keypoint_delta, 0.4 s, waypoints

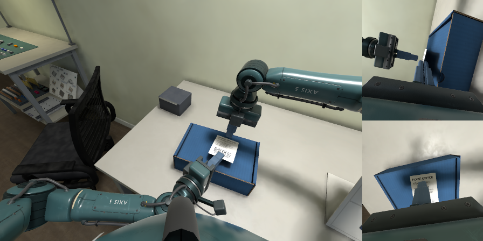R 159 406 360, -5 100 2, 92 5 -38, 0. L 113 423 279, 67 10 73, -7 100 -7, 0. Base. Head 0 44. Camera 534, 0 70 72, 100 0 0

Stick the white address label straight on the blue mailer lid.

R497507501505501500505501500 L500500500500504499501495500 B500500500
